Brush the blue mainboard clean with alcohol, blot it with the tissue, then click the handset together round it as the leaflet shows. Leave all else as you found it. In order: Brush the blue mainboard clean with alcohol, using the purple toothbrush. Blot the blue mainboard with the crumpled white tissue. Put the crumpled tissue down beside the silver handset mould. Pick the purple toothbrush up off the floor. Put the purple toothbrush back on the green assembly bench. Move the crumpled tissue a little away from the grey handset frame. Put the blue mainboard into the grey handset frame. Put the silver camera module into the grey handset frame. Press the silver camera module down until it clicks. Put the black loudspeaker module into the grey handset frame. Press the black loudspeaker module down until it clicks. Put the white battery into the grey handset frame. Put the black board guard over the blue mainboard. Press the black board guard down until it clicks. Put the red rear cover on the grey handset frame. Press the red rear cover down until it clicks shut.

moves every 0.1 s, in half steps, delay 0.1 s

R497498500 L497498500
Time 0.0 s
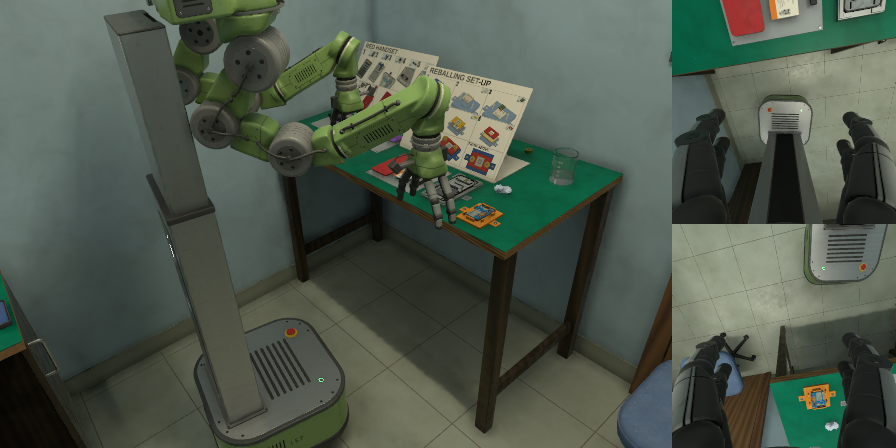C533 R539646491500600500455500589126t518426647i518574647m482574647r482426647e467609501 L500642586500600500545500411126t518574647i518426647m482426647r482574647e428607590

hold
L497500500
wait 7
R499494501 L499494501
R499482501e500484500 L499482501e500482500
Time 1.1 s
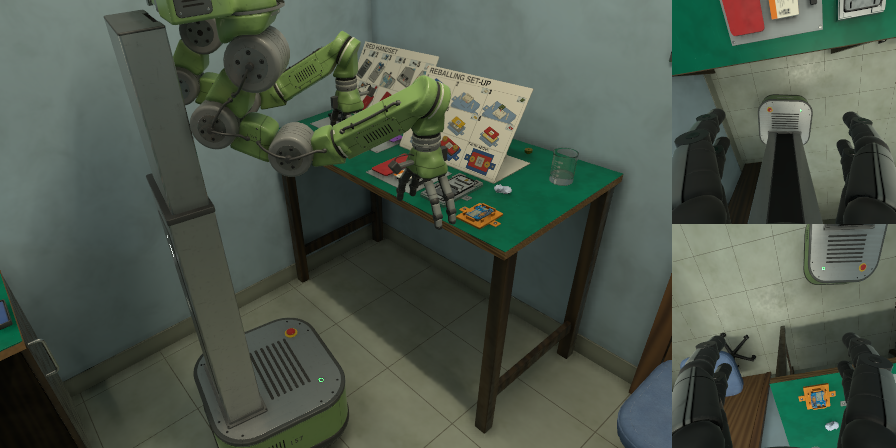C533 R539646491500600500455500589126t518426647i518574647m482574647r482426647e467609501 L500642585500600500545500411126t518574647i518426647m482426647r482574647e428607590

R497464500e500468500 L497464500e500466500
R497450500e500454500 L497450500e500454500
R497448500e500450500 L497448500e500452500
R497448500e500450500 L497450500e500452500
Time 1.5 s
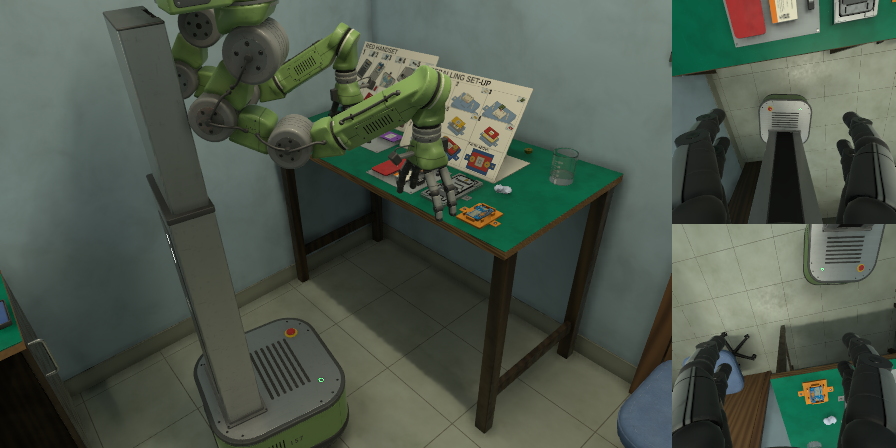C533 R539641491500600500455500589126t518426647i518574647m482574647r482426647e468603501 L500637586500600500545500411126t518574647i518426647m482426647r482574647e428601590

R497450500e500452500 L497452500e500454500
R499452501e500454500 L499452501e500456500
R499456501e500458500 L499456501e500456500
R497466500e499466501 L497466500e497462500
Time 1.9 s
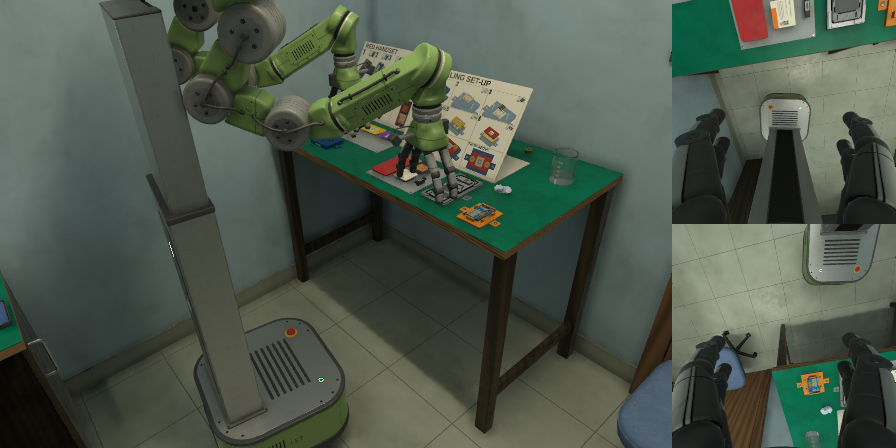C533 R539629491500600500455500589126t518426647i518574647m482574647r482426647e468593501 L500625585500600500545500411126t518574647i518426647m482426647r482574647e429591590

R497482500e497480500 L496482501e497480500
Re497492500 Le497494500
hold
hold
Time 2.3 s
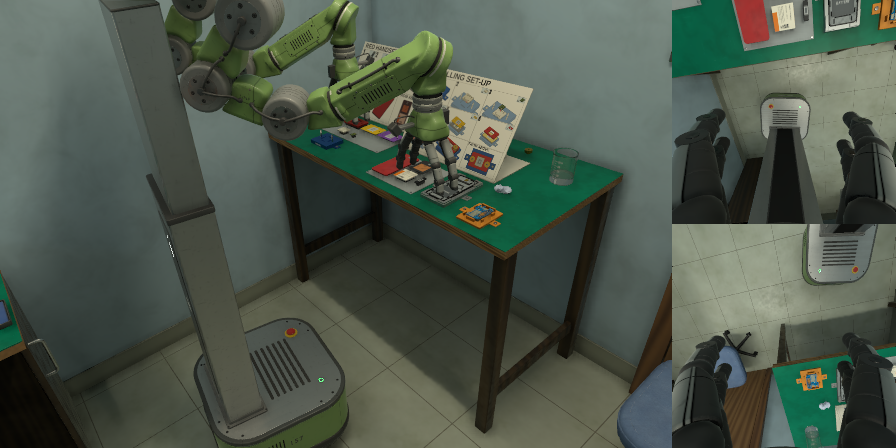C533 R539625491500600500455500589126t518426647i518574647m482574647r482426647e468588501 L500621586500600500545500411126t518574647i518426647m482426647r482574647e428586590

R506502510501498499500t500502500i500499500m500499500r500501500 L505498512500492500500
R517506522502494496500t500507500i500493500m500493500r500507500 L514498525500480500500
R530508543505488493500t500512500i500488500m500488500r500512500 L526498547500464500500
R537506566506484489500t500511500i500489500m500489500r500511500 L531500568500448500500
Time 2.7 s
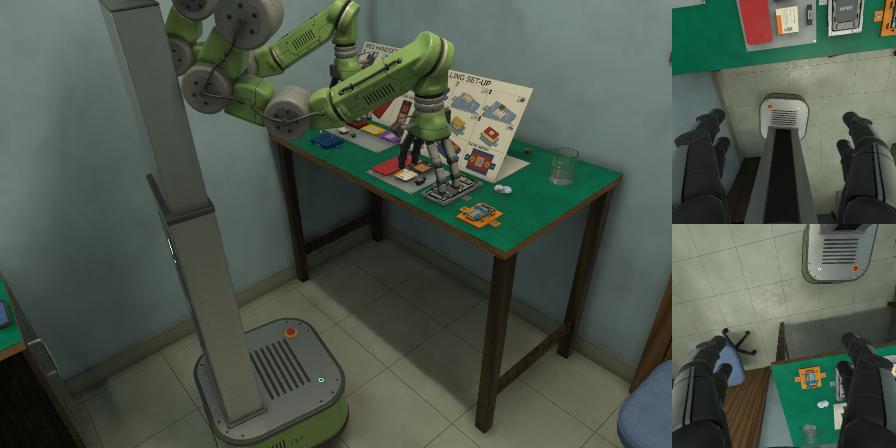C533 R541626493501600501453500588126t518429647i518572647m482572647r482428647e469589501 L502621588500600500551500414126t518574647i518426647m482426647r482574647e430586590

R536500594508480488500t500509499i500490499m500490499r500510499 L533498588500434500500
R527492612508478488500t500506500i500489500m500489500r500511500e512510516 L525498601501426499500
R514482624508482488500t500505500i500489500m500489500r500511500 L508498605501424499500
R501472628508486491500t500505500i500488500m500488500r500512500 L490498606501422499500
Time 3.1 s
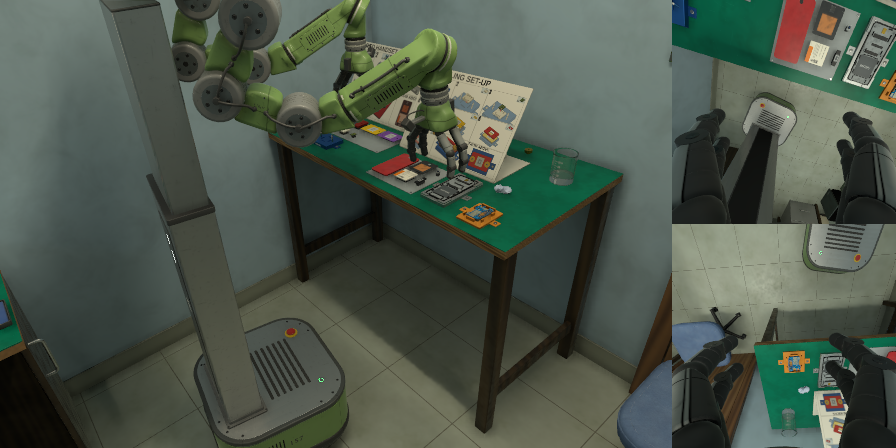C533 R549627511508600506442500581100t518442646i518557647m482557647r482443647e473593504 L509621605499600500583500444126t518574647i518426647m482426647r482574647e438586595

R492468630505492493500t500506500i500489497m500489497r500511497e514488528 L474498603501422499500
R491468628503496497500t500508500i500489493m500489493r500511493 L466496600501422499500
R491468628t500508500i500488487m500488487r500512487 L458498597501422499500
R491468628t500509498i500488487m500488487r500512487 L451500592501422499500
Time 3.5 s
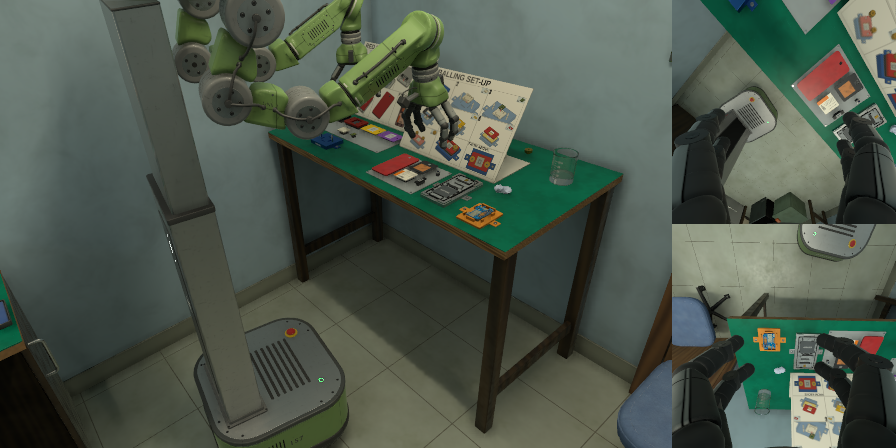C533 R549621538512599509436501577078t518449647i518542644m482542644r482458644e476591510 L505621627500600499600500498126t518574647i518426647m482426647r482574647e438586601

R491466628t500509493i500489490m500489490r500511490 L442500589501422501500
R491466626t500509490i500489495m500489495r500511495e532470557 L436498584501422501500
R491468613t500510487i500490498m500490498r500510498 L427498578501424501500
R490472594t500511490i500495500m500495500r500505500 L421498570500424500500
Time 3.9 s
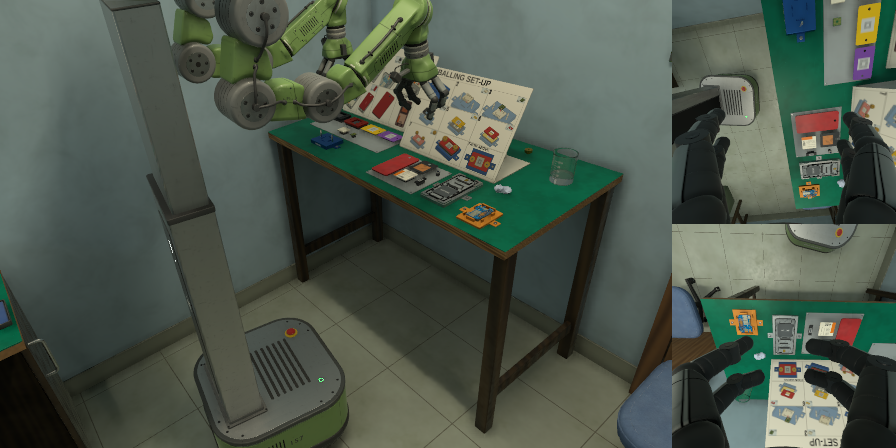C533 R548615564512599509436501577052t518461641i518528631m482528631r482472631e483586521 L494621646500600499585500552126t518574647i518426647m482426647r482574647e434586606

R492480566t500509494i500495500m500495500r500505500 L417500563501422501500
R495486542t500508497 L416498559501422501500
R498492518t500507499 L413498553501422501500
R500496503501500499500t500506500 L411498544501424501500
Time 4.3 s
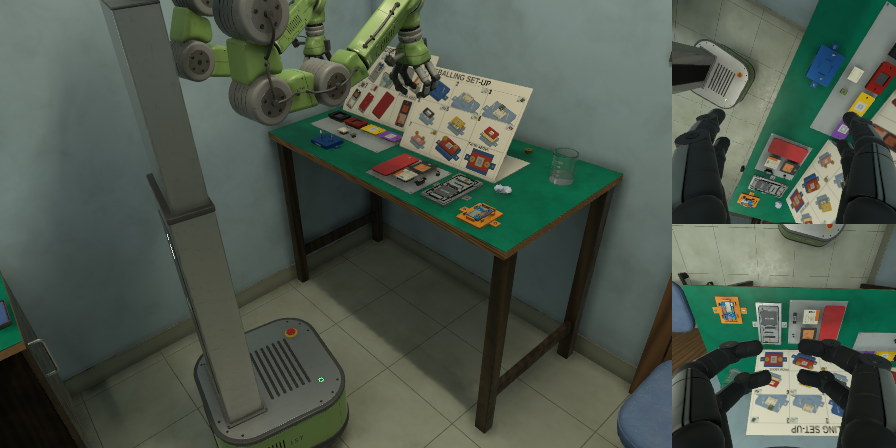C533 R547610580512599509436500577033t518473631i518521631m482521631r482479631e487582529 L477621660501600499544500590126t518574647i518426647m482426647r482574647e427586608

R499498496t500505500 L409498539501424501500
Rt500501499i500497499m500497499r500503499 L409498536501424501500
Rt500504497i500491496m500491496r500509496 L416498529501430501500
Rt500501499i500498499m500498499r500502499 L428498521499440501500
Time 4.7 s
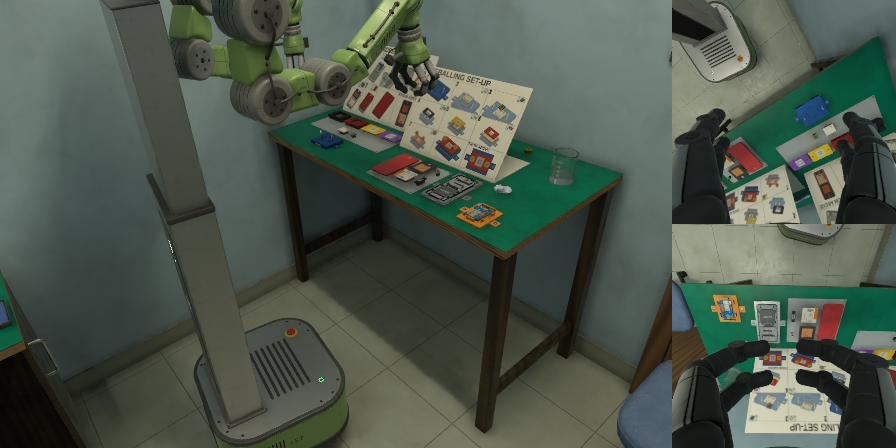C533 R547610581512599510436500577025t518479630i518520630m482520630r482480630e487582530 L458621669501600500489500599126t518574647i518426647m482426647r482574647e421587608

Rt500501501i500503501m500503501r500497501 L447500512499456501500
L466500507501472501500
L483498502501488501500
Ri500501501m500501501r500499501
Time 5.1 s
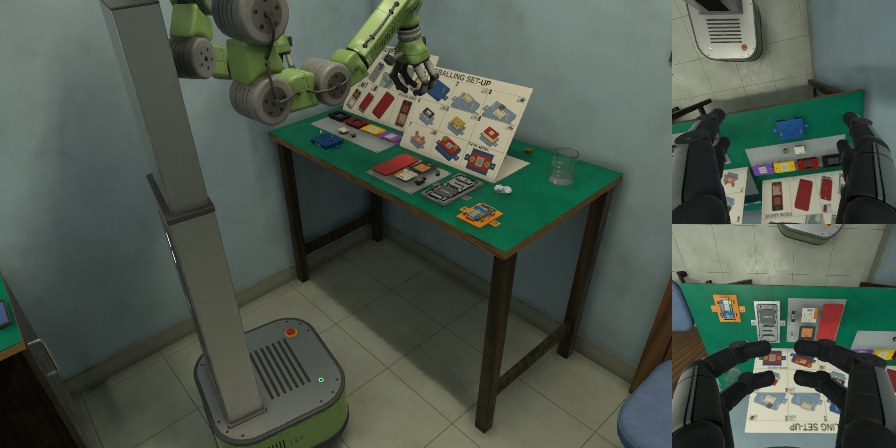C533 R547610581512599510436500577023t518480630i518519630m482519630r482481630e487582530 L447621673501600500456500590126t518574647i518426647m482426647r482574647e418587607

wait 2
L499498499
hold
R497498497 L497496497
hold
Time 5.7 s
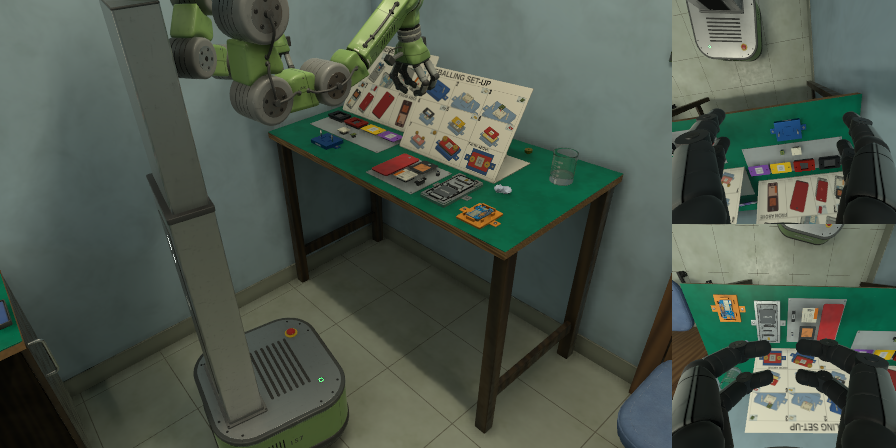C533 R547610581512599510436500577024t518480630i518520631m482520631r482480631e487582530 L446621673500600500455500589126t518574647i518426647m482426647r482574647e418586607

R499498496
R499498496
hold
hold
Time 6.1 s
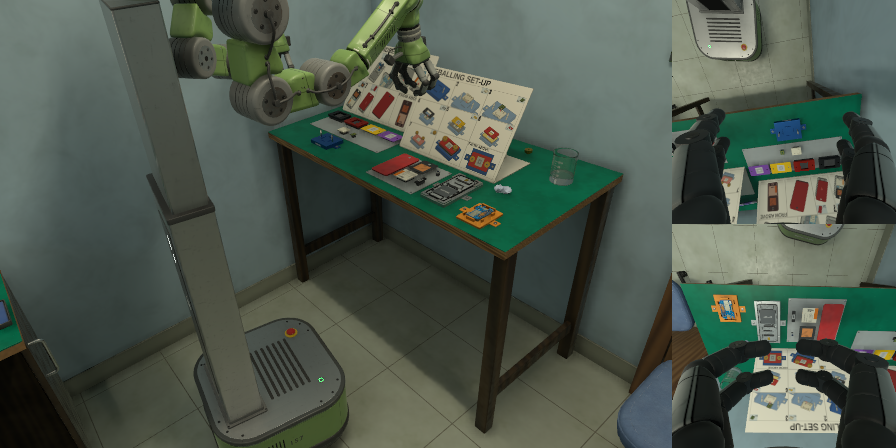C533 R547610581512599510436500577024t518480630i518520631m482520631r482480631e487582530 L446621673500600500455500589126t518574647i518426647m482426647r482574647e418586607

B503501500
B509504499
B516507499
B523510499
B529513499
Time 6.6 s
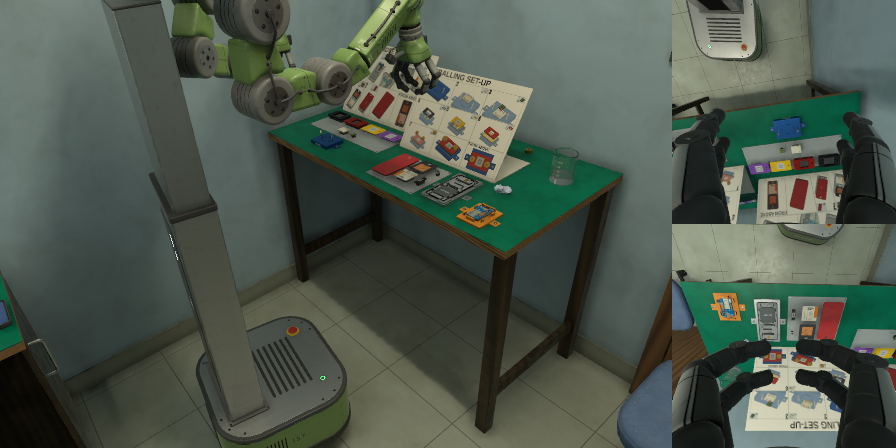C533 R548610582512599510436500577024t518480630i518520631m482520631r482480631e489582532 L448620675501600500455500590126t518574647i518426647m482426647r482574647e420586610

B535516498
B540518497
B545520497
B549522497
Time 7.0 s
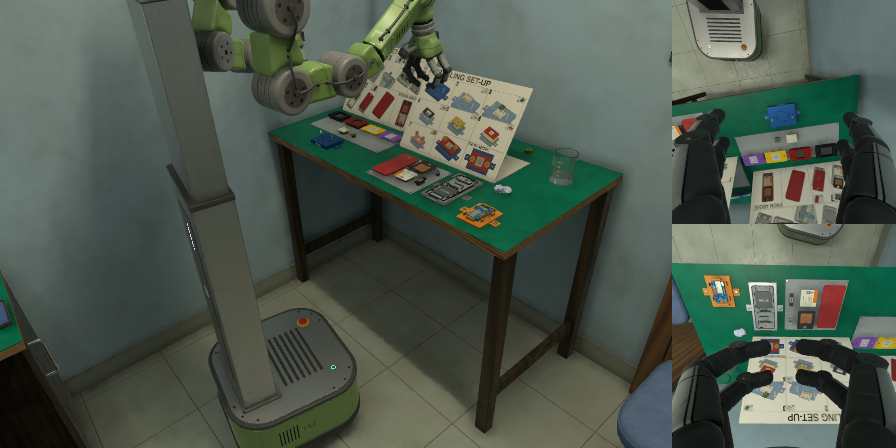C533 R559610594512599510437500577024t518480630i518520631m482520631r482480631e499582544 L459621688500600500456500590126t518574647i518426647m482426647r482574647e430586622

B552523497
B555524497
B557525497
B559526496
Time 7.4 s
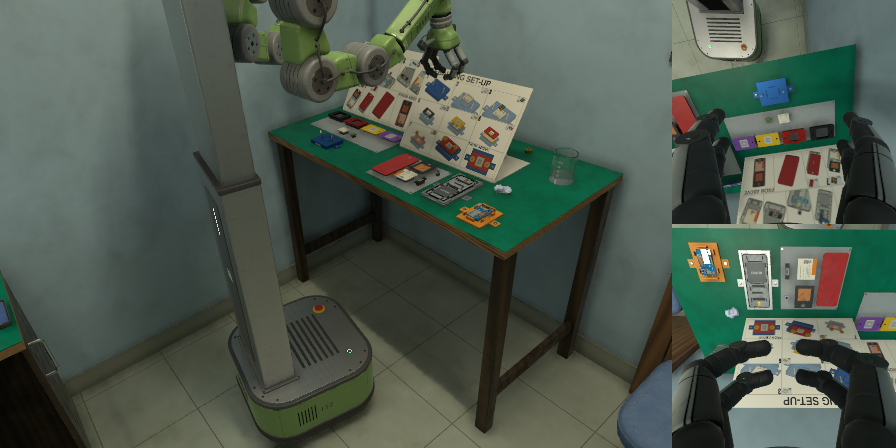C533 R574610611512599510437500578024t518480630i518520631m482520631r482480631e514582561 L475620705500600500457500590126t518574647i518426647m482426647r482574647e446586640

B560527496
B560527496
B559526497
B556525497
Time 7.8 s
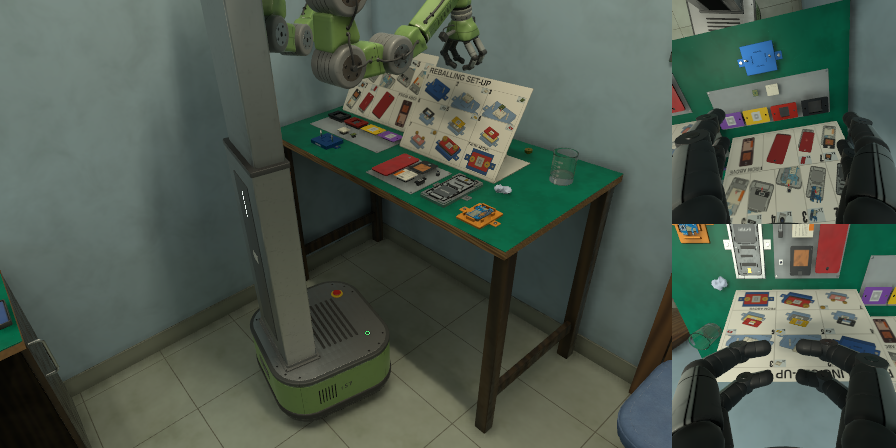C533 R593610631512599509438500579024t518480630i518520631m482520631r482480631e531582581 L494621726500600500458500591126t518574647i518426647m482426647r482574647e464586661

B554524497
B551523496
B548521497
B543519497
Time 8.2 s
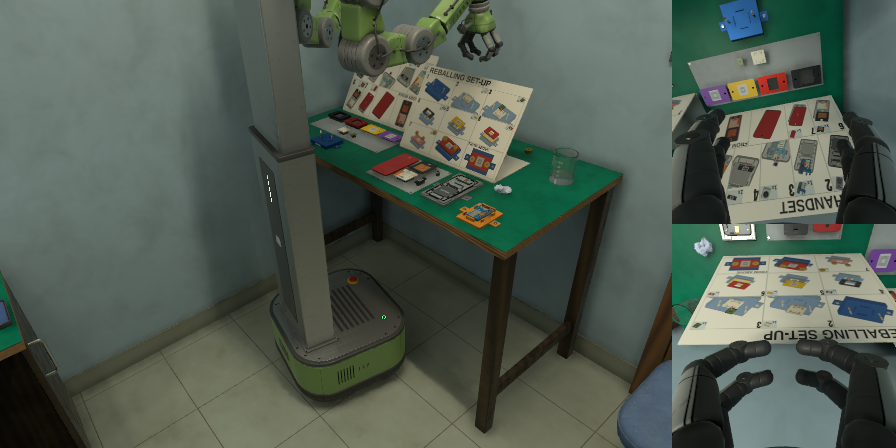C533 R607610647512599509439500579024t518480630i518520631m482520631r482480631e547582599 L510621743500600500458500591126t518574647i518426647m482426647r482574647e481586679

B538517498
B533514498
B527512499
B520509499
